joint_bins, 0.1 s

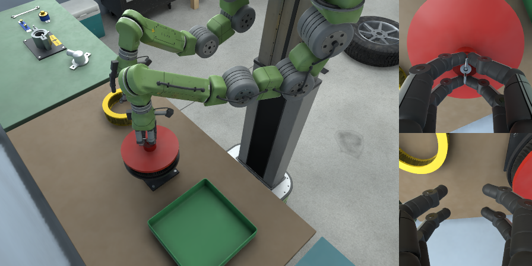R joints 5 -26 86 67 126 140 36, 516 -239 218, 32 -3 -95, 9 100 0, 45, tips 18 -31 147, 18 30 147, -18 30 147, -18 -31 147. L joints -27 18 60 33 121 147 19, 548 -39 178, 0 0 -100, 62 78 0, 0, tips 18 8 144, 18 -6 144, -18 -7 144, -18 6 144. Torso joints 779. Base. Camera 828 555 983, -41 -49 -77, -77 64 0

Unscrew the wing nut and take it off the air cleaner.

128 128 128 128 128 128 128 93 128 128 128 128 128 128 128 128 128 128 128 128 128 130 122 135 123 134 158 0 128 128 128 128 128 128 128 128 128 128 128 128 128 128 128 128
